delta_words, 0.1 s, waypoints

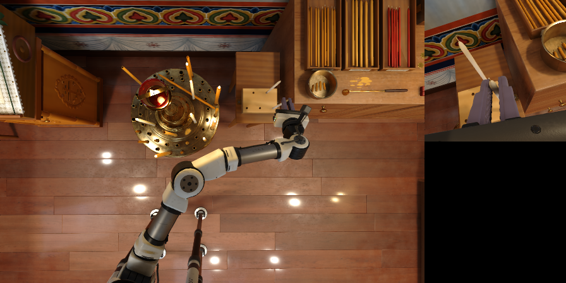R 300 938 158, 6 64 76, 100 1 -9, 11. Base. Camera 1173, 2 100 1, 100 -2 0

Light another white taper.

R up 1 tipaway 0 close 10 B501499500
